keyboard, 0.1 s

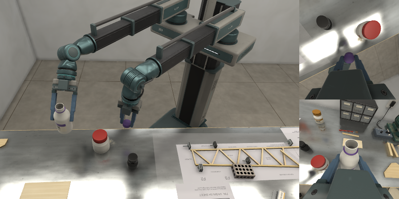R -280 590 531, -3 70 -71, -99 -10 -5, 54. L -49 659 582, -10 99 10, -95 -12 28, 33. Camera 772, 4 67 74, 100 -6 0

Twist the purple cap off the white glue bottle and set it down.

R> a1 r8 s5 k3 e2 l1 x10 L> a2 s6 k2 e6 l1 x2
